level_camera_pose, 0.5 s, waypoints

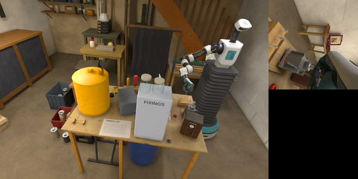R 557 830 1170, -38 65 -65, 88 5 -46, 0, tips 17 38 106, 19 51 108, 7 45 63, -10 43 56, -22 42 51. Base. Camera 1038, 3 57 82, 100 -5 0
R639708543462565435588505454000t500500500i500500500m500500500r500500500l500500500 B500500500

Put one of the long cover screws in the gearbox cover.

R639708519456520413590506456001t499505498i501494496
